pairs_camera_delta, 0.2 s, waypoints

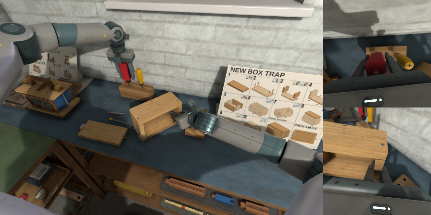R 64 24 826, -43 -14 89, 85 -39 35, 19. L -192 -175 906, 8 61 79, 97 13 -19, 59. Base. Camera 636, -4 -71 -70

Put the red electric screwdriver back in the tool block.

R: position x=+3 y=+5 z=+6 rotation rx=-1.7 ry=+1.1 rz=-0.1 grip=-19 | L: position x=+0 y=+0 z=+0 rotation rx=-0.2 ry=+0.1 rz=-0.1 grip=+3 | base forward=+0 left=+0 turn_left=+0.0
